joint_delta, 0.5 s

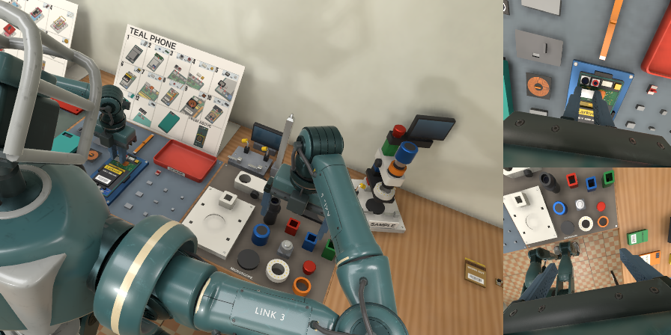R joints 5 105 17 122 -65 100 -144, 309 -368 1052, 0 0 -100, 0 -100 0, 110. L joints 90 43 -106 101 -93 74 -122, 459 191 816, 0 0 -100, 0 -100 0, 21. Torso joints 337. Base. Camera -194 -404 1675, 68 19 -71, 40 -91 14

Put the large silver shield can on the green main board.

L496498499496497496498494 B500500500
